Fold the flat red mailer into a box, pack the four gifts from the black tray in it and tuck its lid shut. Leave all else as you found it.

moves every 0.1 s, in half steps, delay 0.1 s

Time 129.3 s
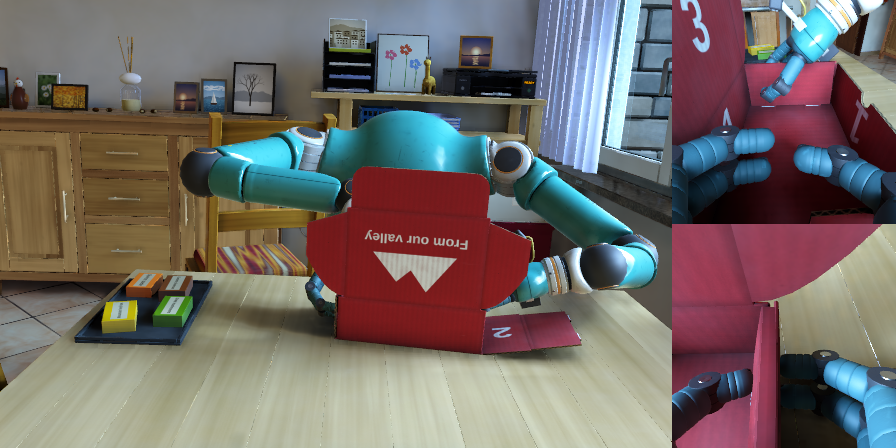C515 R501601487487571430401497516012t500474629i512503628m488502629e438554548 L550590490405528514518509598013t500515629i512485631m488484631e647589542

Rt500510495
Rt500516492i500486496m500486494
R506500498
hold
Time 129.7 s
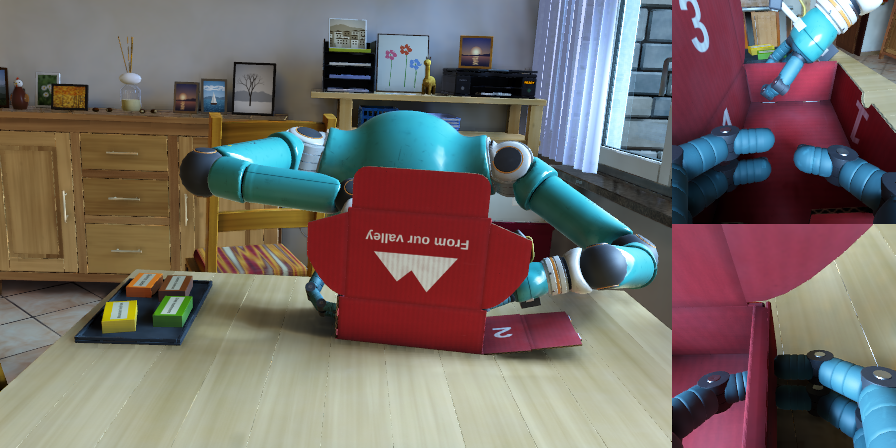C515 R501601487486570430401496516004t500478628i512500630m488499629e438554548 L550590490405528514517509598013t500515629i512485631m488484631e647589542

Rt500514492i500488494m500487492
hold
Ri500490494m500490493
R506504498498498504500t500510494i500493496m500492495 Lt500501500i500499500m500501500
R506508498496498508500t500507495i500495497m500494496 L500522503t500503500i500497500m500499500
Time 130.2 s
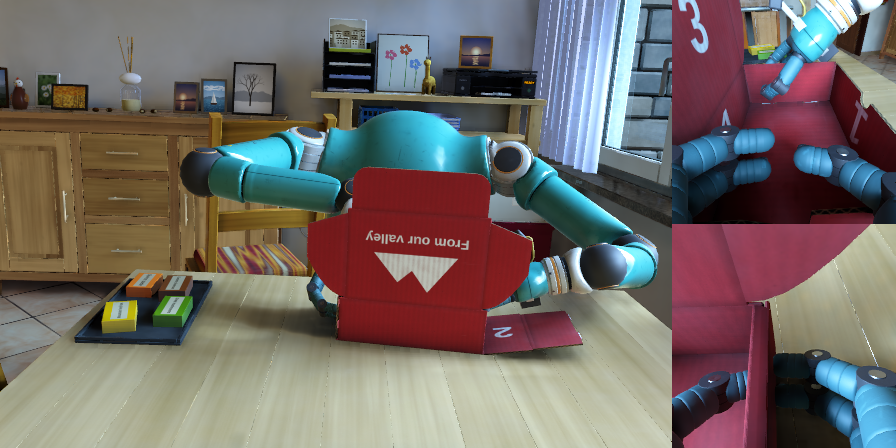C515 R501601487486570430401496516004t500478629i512500630m488499630e438554548 L550590490405528514517509598013t500515629i512485631m488484631e647589542

R504512499495498513500t500506497i500496498m500496498 L500520503t500505501i500495500m500497500
R504516499494498516500t500504497 L500518503m500497500
R503520500494498516500t500504498i500496499m500497499 Lt500504500m500498499
R503524500495498513500t500503499 Lt500503500
